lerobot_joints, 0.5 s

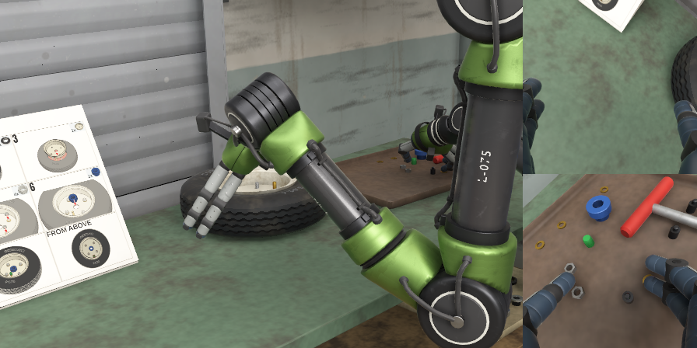R joints 17 3 105 18 -44 105, 630 -423 32, 52 -57 -64, -80 -59 -13, 69, tips 0 -44 146, 12 43 147, -12 42 147. L joints 24 -2 140 48 -93 106, 499 297 152, 58 10 -81, 43 -88 20, 126, tips 0 75 146, 12 -74 146, -12 -74 146. Torso joints 587. Base. Camera -339 933 505, 72 -63 -29, -67 -75 -4
{"right_j1.pos": 17.2, "right_j2.pos": 2.8, "right_j3.pos": 105.1, "right_j4.pos": 18.0, "right_j5.pos": -43.8, "right_j6.pos": 105.2, "right_grip.pos": 55, "right_thumb_x.pos": 0.0, "right_thumb_y.pos": -44.0, "right_thumb_z.pos": 145.6, "right_index_x.pos": 11.5, "right_index_y.pos": 42.8, "right_index_z.pos": 146.6, "right_middle_x.pos": -11.5, "right_middle_y.pos": 41.8, "right_middle_z.pos": 146.5, "left_j1.pos": 24.3, "left_j2.pos": -2.3, "left_j3.pos": 139.6, "left_j4.pos": 48.0, "left_j5.pos": -93.0, "left_j6.pos": 105.5, "left_grip.pos": 100, "left_thumb_x.pos": 0.0, "left_thumb_y.pos": 74.8, "left_thumb_z.pos": 145.6, "left_index_x.pos": 11.5, "left_index_y.pos": -74.1, "left_index_z.pos": 146.4, "left_middle_x.pos": -11.5, "left_middle_y.pos": -73.9, "left_middle_z.pos": 146.5, "t1.pos": 587.4, "forward.pos": 0.0, "left.pos": 0.0, "turn_left.pos": 0.0}

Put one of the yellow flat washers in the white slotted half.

{"right_j1.pos": 17.5, "right_j2.pos": 1.4, "right_j3.pos": 109.4, "right_j4.pos": 17.4, "right_j5.pos": -46.6, "right_j6.pos": 106.4, "right_grip.pos": 57, "right_thumb_x.pos": 0.0, "right_thumb_y.pos": -44.2, "right_thumb_z.pos": 145.6, "right_index_x.pos": 11.5, "right_index_y.pos": 43.0, "right_index_z.pos": 147.0, "right_middle_x.pos": -11.5, "right_middle_y.pos": 46.0, "right_middle_z.pos": 146.5, "left_j1.pos": 24.3, "left_j2.pos": -2.3, "left_j3.pos": 139.6, "left_j4.pos": 48.0, "left_j5.pos": -93.0, "left_j6.pos": 105.5, "left_grip.pos": 100, "left_thumb_x.pos": 0.0, "left_thumb_y.pos": 74.1, "left_thumb_z.pos": 145.9, "left_index_x.pos": 11.5, "left_index_y.pos": -73.7, "left_index_z.pos": 146.3, "left_middle_x.pos": -11.5, "left_middle_y.pos": -73.4, "left_middle_z.pos": 146.8, "t1.pos": 587.3, "forward.pos": 0.0, "left.pos": 0.0, "turn_left.pos": 0.0}
